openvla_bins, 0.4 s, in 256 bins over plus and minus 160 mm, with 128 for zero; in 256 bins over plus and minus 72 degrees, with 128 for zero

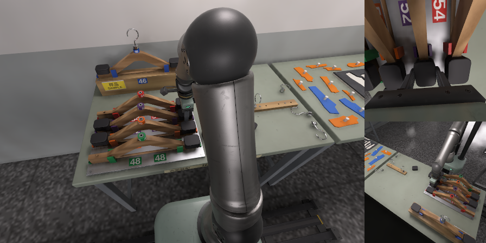R 14 -36 753, 0 61 79, -17 -78 60, 47. Base. Camera 626, 0 -62 -79

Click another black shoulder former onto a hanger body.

128 123 121 128 128 128 87 128 128 128
